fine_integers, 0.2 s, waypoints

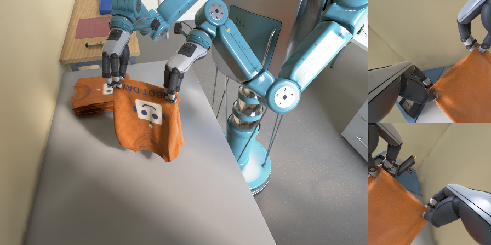R 588 -98 273, 24 22 -94, 82 48 32, 1, tips 16 42 122, 21 58 125, 4 58 125. L 520 46 273, 33 4 -94, -89 -33 -32, 2, tips 15 -36 125, 20 -54 126, 4 -53 126. Base. Camera 815 409 652, -48 -51 -72, -73 68 0
58804,-9779,27273,14771,26102,4813,90,1634,4233,12237,2093,5834,12514,444,5811,12524,51958,4579,27299,-23682,16599,-3589,243,1543,-3626,12519,2018,-5423,12649,396,-5314,12563,0,0,0

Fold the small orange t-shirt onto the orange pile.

57750,-11032,30686,15439,24951,5527,0,1816,6345,11216,1956,4183,11842,438,4898,12072,52174,3832,30748,-22467,17298,-4237,0,1917,-6874,11057,1940,-3175,11599,477,-4233,11989,34,-46,4
